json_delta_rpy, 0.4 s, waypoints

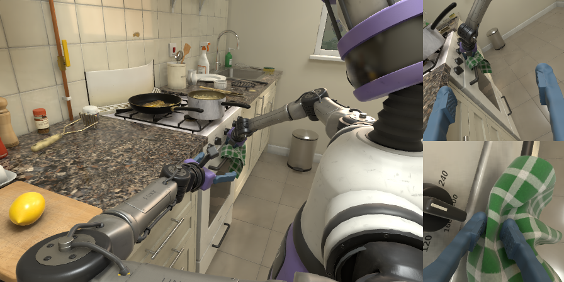R 518 -745 767, 44 -58 -69, -85 -1 -53, 19. L 395 -204 937, -14 -96 -24, -95 19 -23, 100. Camera 158 451 1325, 33 -85 -40, -92 -38 4

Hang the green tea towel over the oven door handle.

{"right": {"position": {"x": -1.3, "y": -1.4, "z": -6.3}, "rotation": {"roll": 0.2, "pitch": 0.2, "yaw": 0.0}, "grip": 0.21}, "left": {"position": {"x": 12.3, "y": -44.5, "z": -46.0}, "rotation": {"roll": -12.4, "pitch": 8.3, "yaw": 8.2}}}
